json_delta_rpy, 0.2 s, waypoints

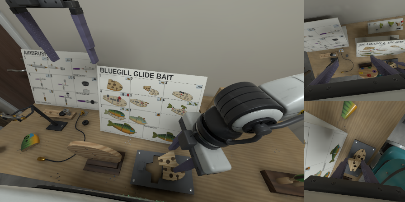R 255 -55 89, -5 24 -97, -97 -24 -1, 53. L 440 296 322, 0 0 -100, 0 -100 0, 128. Base. Head 7 46. Camera 150 10 458, 69 8 -72, 12 -99 0

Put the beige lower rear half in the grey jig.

{"right": {"position": {"x": -15.6, "y": 19.7, "z": -10.1}, "rotation": {"roll": 2.0, "pitch": 2.5, "yaw": -10.0}, "grip": 0.33}, "left": {"position": {"x": -0.2, "y": -0.4, "z": 0.2}}, "base": {"forward": -0.2, "left": 0.0, "turn_left": 0.0}, "head": {"pan": -0.1, "tilt": 0.0}}
